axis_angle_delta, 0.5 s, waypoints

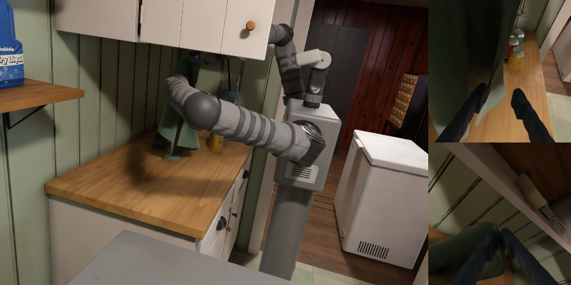R 533 -90 504, 86 -46 -24, -7 -57 82, 4. L 500 -41 263, 0 -83 -56, -100 0 -1, 40. Camera 140 1185 579, 18 -93 -32, -96 -23 14

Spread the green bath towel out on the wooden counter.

right position: 0.1 0.0 0.0; rotation: -0.62 0.75 0.21 0.3; gripper: 0.7
left position: 0.0 -3.6 -4.1; rotation: -0.60 0.21 -0.77 0.3
